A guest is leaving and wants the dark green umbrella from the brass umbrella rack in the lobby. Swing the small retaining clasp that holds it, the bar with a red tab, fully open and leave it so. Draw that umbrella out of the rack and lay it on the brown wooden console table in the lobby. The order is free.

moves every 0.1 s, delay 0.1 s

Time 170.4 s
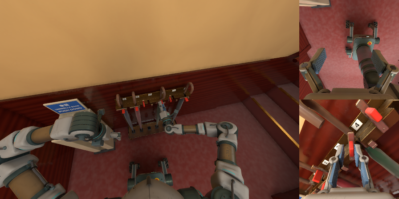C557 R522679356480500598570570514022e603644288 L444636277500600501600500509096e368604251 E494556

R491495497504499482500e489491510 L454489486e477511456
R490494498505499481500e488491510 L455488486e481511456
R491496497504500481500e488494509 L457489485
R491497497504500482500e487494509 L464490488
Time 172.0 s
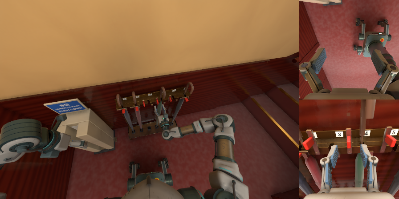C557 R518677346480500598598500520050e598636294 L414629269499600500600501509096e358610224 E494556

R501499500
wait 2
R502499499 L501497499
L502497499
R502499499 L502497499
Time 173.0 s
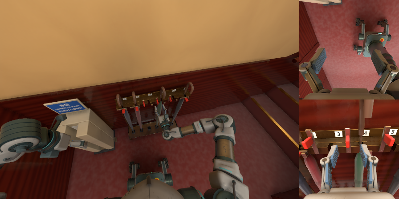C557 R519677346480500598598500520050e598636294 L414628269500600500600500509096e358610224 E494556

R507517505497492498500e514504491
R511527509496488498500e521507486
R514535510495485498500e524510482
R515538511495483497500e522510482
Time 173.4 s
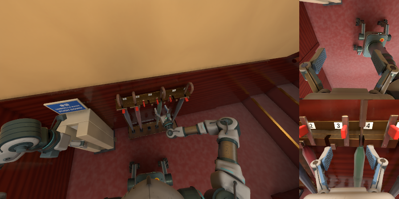C557 R523688350465506593594499535074e606639288 L414629269500600500600500509096e358610225 E494556

R515538511494482497500
R515538511494482497500e512509489
R516539511494483497500e508513490
R516540511494483496500e501512495
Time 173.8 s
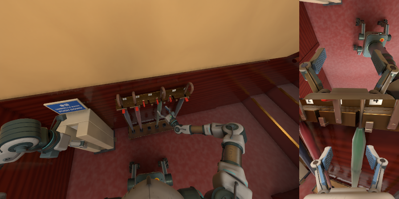C557 R528705354443515581581499558074e612643282 L414628269500600500600500509096e358610224 E494556

R517539511494483496500e492507503
R516540510493482496500e484508510
R514539512493483496500e477513512
R505537516494486497500e466521514
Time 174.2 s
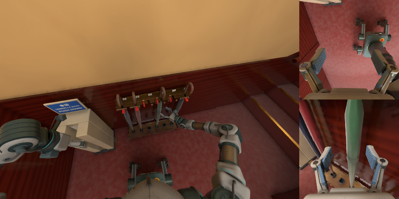C557 R535723360425525561564501577074e606647285 L414628269499600500600501509096e358610224 E494556

R493532518496489498500e457526515
R481522517497493498500e459527510
R474512517e465523506
R476504514
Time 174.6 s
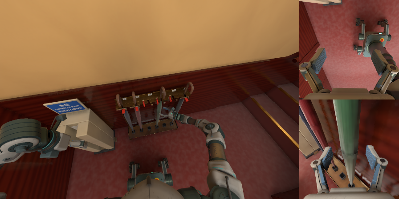C557 R529734368419529551554503584074e590657290 L414628269499600500600501509096e358610224 E494556

R480502510
R489499507
hold
hold
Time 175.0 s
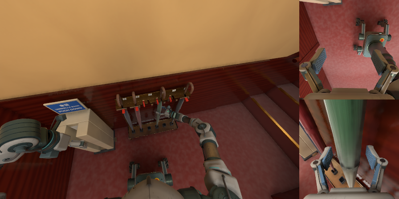C557 R523735371419529551554503584074e584660291 L414628269499600500600501509096e358610224 E494556

R501498499501500500460
R500498499500500500460
R500498498500500500460
R501497499500500500460
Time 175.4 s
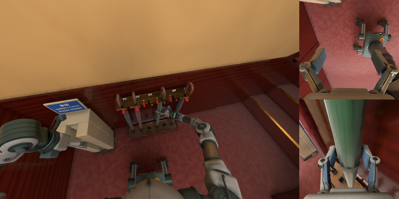C557 R523735371419529551554503584042e584660291 L414628269500600500600500509096e358610224 E494556

R501498499500500500490
R500498499500500500490
R500498498500500500490
hold
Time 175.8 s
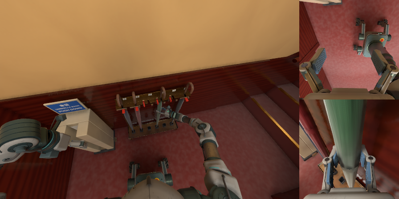C557 R523735371419529551554503584042e584660291 L414628269500600500600500509096e358610224 E494556

hold
hold
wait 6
R503497487503502501500
R505495476505504502500
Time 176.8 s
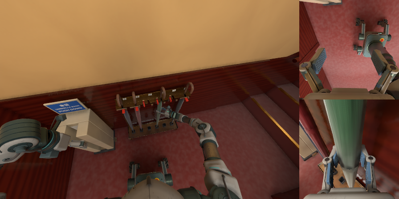C557 R524735369420529553555502583042e587660290 L414628269500600500600500509096e358610224 E494556

R507493470507505502500
R507488470506506503500
R506475477504509503500
R504461487503512503500
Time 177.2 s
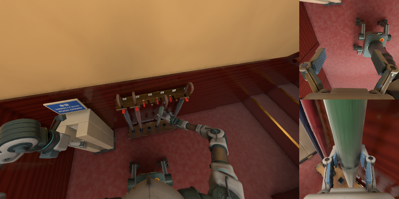C557 R526732359425523562563496578042e599661282 L414628269500600500600500509096e358610224 E494556

R502454491501513503500e529501474
R503455488500513504500e524506472
R506459477498513507500
R511468465496514509500
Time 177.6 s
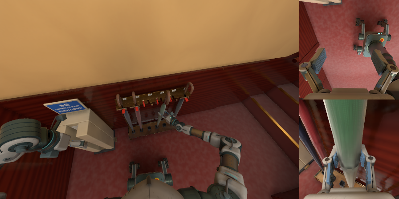C557 R528714354438521575577499564042e613662270 L414628269500600500600500509096e358610224 E494556

R512473463494514510500
R511477467493513510500
R508479479493513511500
R505480490494513511500
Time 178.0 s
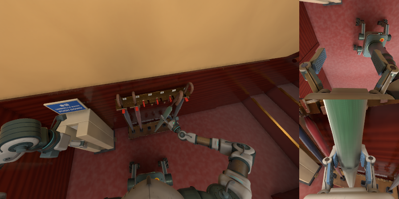C557 R532704339451522585587517546042e623658261 L414628269499600500600501509096e358610224 E494556

R503481497494512512500
R503482500494512512500
R503481501494512512500
R503481501493512512500
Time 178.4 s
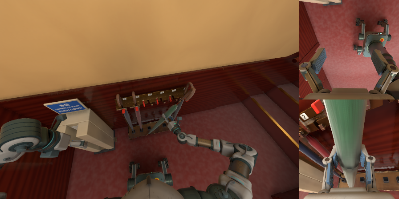C557 R534697338463523590589537527042e624657260 L414628269499600500600501509096e358610224 E494556

R503481501493512512500
R503481500492512511500
R503482500491511511500
R503481500490510511500
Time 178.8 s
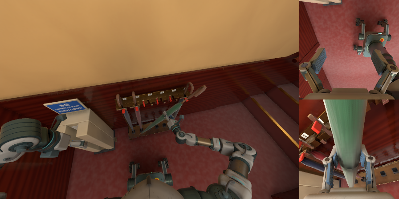C557 R535689338475529592583555506042e623657262 L414628269499600500600501509096e358610224 E494556

R503481500490510511500e497494510
R503481500490511511500e496494511
R503482500490510511500e496494510
R502481500489509511500
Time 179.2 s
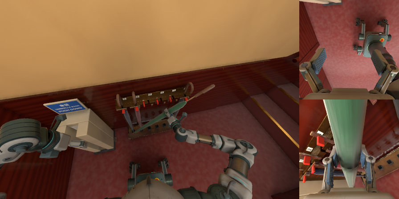C557 R537681338483542589570569481042e622654265 L414628269499600500600501509096e358610224 E494556

R503481499488508511500
R503481499488508510500
R503482499488508510500
R502482500488507510500
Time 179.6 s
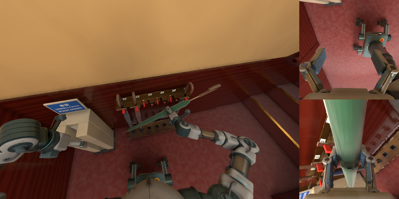C557 R538675338484554583557574463042e622650268 L414628269499600500600501509096e358610224 E494556

R502482500487506510500
R503481499486506510500
R503481499487506510500
R503481499487505510500
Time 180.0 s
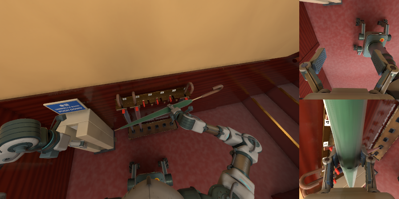C557 R538667338480569570539571441042e622644271 L414628269499600500600501509096e358610224 E494556

R503482499486504510500
R503481499485503510500
R502481499486503509500
R502482499486503509500
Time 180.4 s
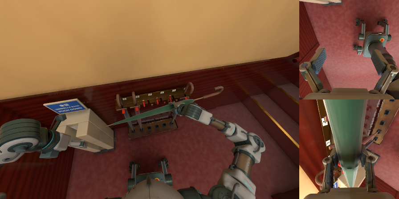C557 R539661338472578556527563427042e623641271 L414628269499600500600501509096e358610224 E494556

R502485499488503508500
R502488499491502506500
R501491499496501503500
hold
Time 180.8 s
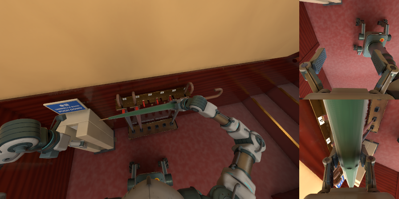C557 R540656338465583544518552417042e622638273 L414628269499600500600501509096e358610224 E494556

hold
R500498498500500501500
hold
hold
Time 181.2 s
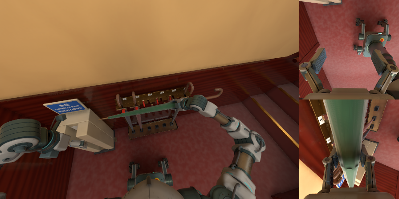C557 R540656338464582544518552417042e622638273 L414628269499600500600501509096e358610224 E494556

R501497499 B498499499
B494496495
B488491491
B482486488
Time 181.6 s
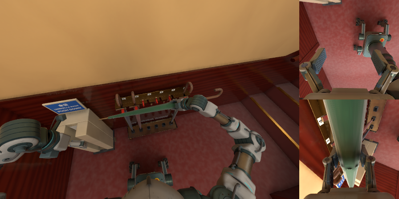C557 R540656338465583544518552416042e623638274 L415628268500600500600500509096e358610224 E494556

B476482484
B472479480
B467476476
B462473473
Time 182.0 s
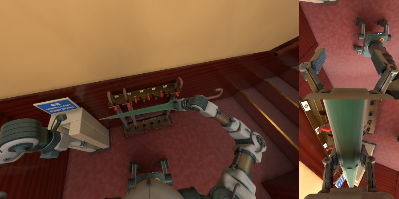C557 R541656338465582544518552417042e621638275 L415628269499600500600501509096e357610225 E494556

B457469470
B454467468
B450465465
B447463463
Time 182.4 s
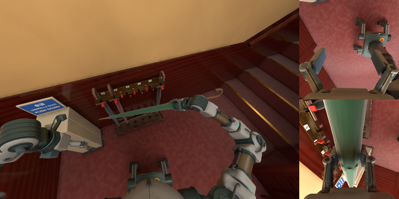C557 R540656338465582544518552417042e620638276 L415628269499600500600501509096e356610225 E494556

B445461461
B443459459
B441458459
B440457458
